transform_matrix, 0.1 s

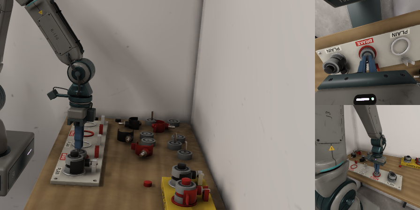R 357 -26 56, 1 0 -100, 11 99 0, 6. Camera 534 -1403 543, 4 97 -24, 100 -2 8
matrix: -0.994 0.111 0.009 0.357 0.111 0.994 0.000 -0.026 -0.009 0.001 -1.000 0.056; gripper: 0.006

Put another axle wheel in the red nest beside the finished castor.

matrix: -0.994 0.111 0.010 0.357 0.111 0.994 -0.001 -0.026 -0.010 0.000 -1.000 0.056; gripper: 0.024
